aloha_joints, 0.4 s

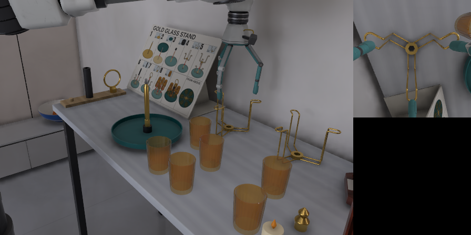R joints 113 67 -116 93 97 -82 -82, 571 -501 141, -1 0 -100, -27 96 0, 131, tips 0 -72 200, 62 36 200, -62 36 200. Torso joints 312. Base. Camera -395 -708 482, 84 34 -41, 38 -92 1
[1.973, 1.178, -2.024, 1.629, 1.689, -1.431, -1.430, 0.75, 0.000, -0.072, 0.200, 0.062, 0.036, 0.200, -0.062, 0.036, 0.200, 0.312, 0.000, 0.000, 0.000]

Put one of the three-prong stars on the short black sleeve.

[1.961, 1.179, -2.028, 1.630, 1.681, -1.414, -1.428, 0.75, 0.000, -0.072, 0.200, 0.063, 0.037, 0.200, -0.062, 0.037, 0.200, 0.313, 0.000, 0.000, 0.000]
